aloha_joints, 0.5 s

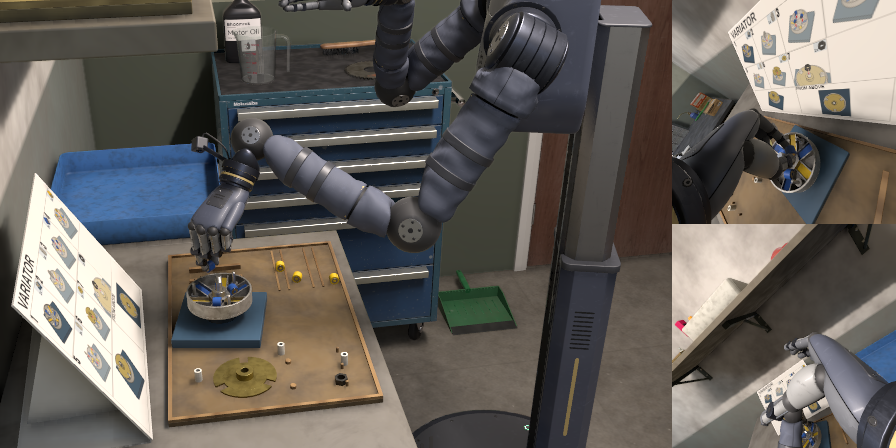R joints 41 13 -36 143 16 -72 106, 426 53 1419, 21 97 -11, 96 -19 19, 96, tips 15 -12 123, 21 106 124, 4 106 125, -13 107 122, -28 104 102. L joints 27 11 -11 92 -23 -102 65, 579 325 1027, 4 4 -100, -41 -91 -5, 2, tips 15 -35 124, 16 -59 125, 7 -45 63, -10 -42 56, -22 -42 51. Torso joints 878. Camera 218 1548 1769, 10 -88 -47, -99 -11 0
[0.466, 0.193, -0.192, 1.605, -0.408, -1.779, 1.138, 0.02, 0.015, -0.035, 0.124, 0.016, -0.059, 0.125, 0.007, -0.045, 0.063, -0.010, -0.042, 0.056, -0.022, -0.042, 0.051, 0.718, 0.227, -0.626, 2.493, 0.284, -1.262, 1.848, 1.00, 0.015, -0.012, 0.123, 0.021, 0.106, 0.124, 0.004, 0.106, 0.125, -0.013, 0.107, 0.122, -0.028, 0.104, 0.102, 0.878]

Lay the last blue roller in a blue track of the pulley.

[0.459, 0.194, -0.181, 1.561, -0.410, -1.726, 1.167, 0.00, 0.016, -0.045, 0.121, 0.018, -0.049, 0.122, 0.007, -0.045, 0.063, -0.011, -0.042, 0.057, -0.022, -0.042, 0.051, 0.717, 0.227, -0.627, 2.492, 0.285, -1.262, 1.847, 1.00, 0.015, -0.012, 0.123, 0.021, 0.106, 0.124, 0.004, 0.106, 0.125, -0.013, 0.107, 0.122, -0.028, 0.104, 0.102, 0.878]
